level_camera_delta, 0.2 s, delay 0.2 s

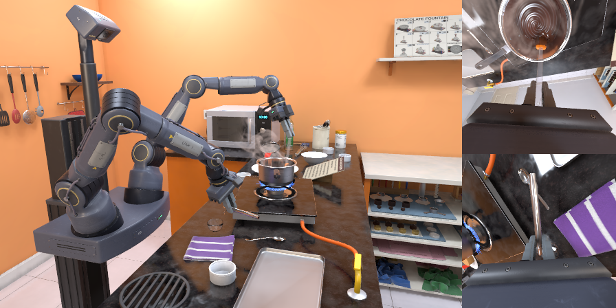R -5 456 1091, 27 91 32, -59 42 -69, 12. L 239 255 1368, 36 89 -29, 63 0 78, 11. Base. Camera 1430, 0 24 97, 100 1 0

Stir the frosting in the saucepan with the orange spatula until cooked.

R500500501500500500488 L458499521501500500489 B500500500
